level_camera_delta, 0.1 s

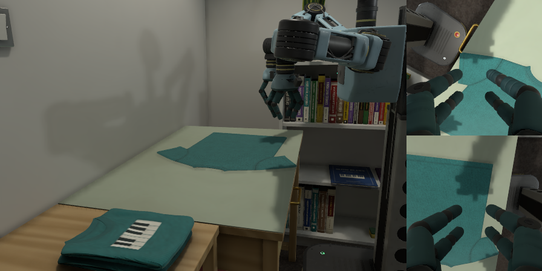R 287 222 1453, 0 100 0, 96 0 -29, 32, tips 19 -24 131, 19 24 131, -19 24 131, -19 -24 131. L 264 223 1133, 0 100 0, -96 0 -27, 32, tips 19 24 131, 19 -24 131, -19 -24 131, -19 24 131. Base. Camera 413, -1 25 97, 100 3 0

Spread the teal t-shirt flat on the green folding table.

R501500501500500500501t500500500i500501499m500501499r500499499 L501500501500500500501t500500500i500500500m500500500r500500500 B498486456
